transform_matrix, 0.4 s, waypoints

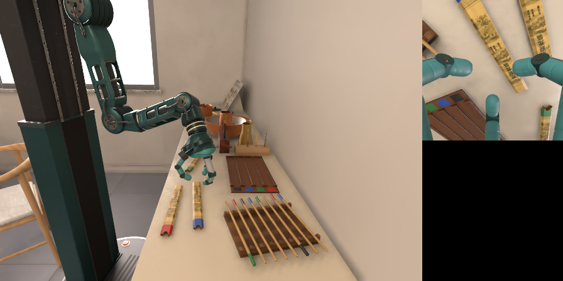R 438 -60 92, 0 0 -100, -74 68 0, 52, tips 0 -35 140, 30 17 140, -30 17 140. Base. Camera 613 -666 460, -21 91 -35, 97 23 1
matrix: -0.677 -0.736 0.000 0.438 -0.736 0.677 0.001 -0.060 -0.001 0.001 -1.000 0.092; gripper: 0.052; thumb: 0.000 -0.035 0.140; index: 0.030 0.017 0.140; middle: -0.030 0.017 0.140
base: 0.000 0.000 0.000

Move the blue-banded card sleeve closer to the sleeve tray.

matrix: -0.671 -0.741 0.000 0.438 -0.741 0.671 0.002 -0.061 -0.001 0.001 -1.000 0.002; thumb: 0.000 -0.034 0.140
